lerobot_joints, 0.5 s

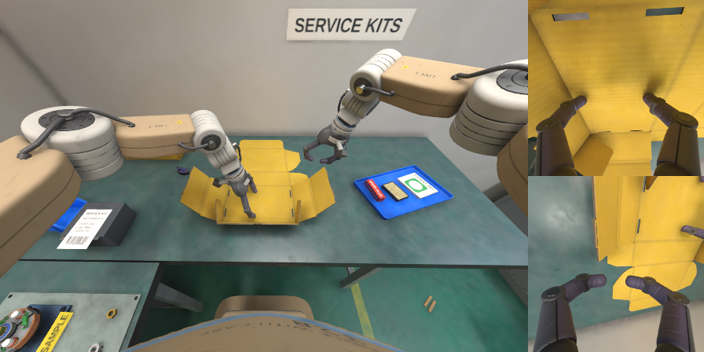R joints 102 12 -113 50 -66 28 45, 547 -178 909, 10 25 -96, 1 97 25, 24, tips 0 -21 130, 0 20 130. L joints 90 6 -106 71 -58 11 -24, 443 36 818, 0 -31 -95, 100 -1 0, 84, tips 0 48 146, 0 -52 145. Torso joints 465. Base. Head 0 48. Camera 102 0 1333, 67 0 -75, 0 -100 0
{"right_j1.pos": 102.2, "right_j2.pos": 12.2, "right_j3.pos": -112.5, "right_j4.pos": 49.9, "right_j5.pos": -66.0, "right_j6.pos": 28.1, "right_j7.pos": 45.0, "right_grip.pos": 19, "right_thumb_x.pos": 0.0, "right_thumb_y.pos": -20.7, "right_thumb_z.pos": 130.2, "right_index_x.pos": 0.0, "right_index_y.pos": 20.3, "right_index_z.pos": 130.4, "left_j1.pos": 89.9, "left_j2.pos": 6.4, "left_j3.pos": -105.6, "left_j4.pos": 70.6, "left_j5.pos": -57.6, "left_j6.pos": 10.9, "left_j7.pos": -23.7, "left_grip.pos": 66, "left_thumb_x.pos": 0.0, "left_thumb_y.pos": 48.4, "left_thumb_z.pos": 145.7, "left_index_x.pos": 0.0, "left_index_y.pos": -51.9, "left_index_z.pos": 145.1, "t1.pos": 465.2, "forward.pos": 0.0, "left.pos": 0.0, "turn_left.pos": 0.0, "pan.pos": 0.1, "tilt.pos": 48.1}

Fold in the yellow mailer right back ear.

{"right_j1.pos": 92.6, "right_j2.pos": -1.5, "right_j3.pos": -125.9, "right_j4.pos": 31.3, "right_j5.pos": -56.9, "right_j6.pos": 32.6, "right_j7.pos": 46.1, "right_grip.pos": 20, "right_thumb_x.pos": 0.0, "right_thumb_y.pos": -21.0, "right_thumb_z.pos": 130.5, "right_index_x.pos": 0.0, "right_index_y.pos": 20.2, "right_index_z.pos": 131.0, "left_j1.pos": 88.8, "left_j2.pos": 6.0, "left_j3.pos": -106.3, "left_j4.pos": 69.8, "left_j5.pos": -57.0, "left_j6.pos": 10.6, "left_j7.pos": -24.2, "left_grip.pos": 65, "left_thumb_x.pos": 0.0, "left_thumb_y.pos": 49.7, "left_thumb_z.pos": 146.3, "left_index_x.pos": 0.0, "left_index_y.pos": -49.5, "left_index_z.pos": 146.5, "t1.pos": 464.7, "forward.pos": 0.0, "left.pos": 0.0, "turn_left.pos": 0.0, "pan.pos": 0.1, "tilt.pos": 48.1}
